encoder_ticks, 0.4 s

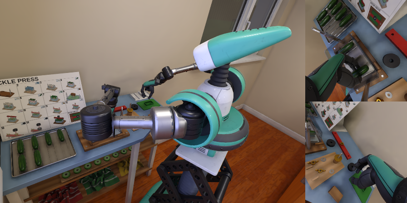R joints 98 61 -101 129 -128 65 -113, 448 -138 153, 0 0 -100, 98 18 0, 18, tips 15 30 125, 24 63 125, 6 63 126, -10 40 66, -21 39 60. L joints 88 46 -96 101 78 -83 129, 472 142 73, -15 -49 -86, -28 -81 51, 22, tips 15 -28 124, 24 -65 126, 6 -65 125, -10 -43 56, -22 -42 51. Torso joints 287. Base. Camera -96 680 718, 44 -73 -52, -80 -59 15
3160,2742,902,3518,592,2791,766,18,15,30,125,24,63,125,6,63,126,-10,40,66,-21,39,60,3044,2568,951,3201,2930,1102,3515,22,15,-28,124,24,-65,126,6,-65,125,-10,-43,56,-22,-42,51,287,0,0,2048

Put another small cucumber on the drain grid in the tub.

3160,2742,902,3518,592,2791,766,18,15,30,125,24,63,125,6,64,125,-10,40,66,-21,39,60,3037,2564,948,3195,2924,1109,3516,8,15,-31,124,24,-63,126,6,-64,125,-10,-43,56,-22,-42,51,287,0,0,2048
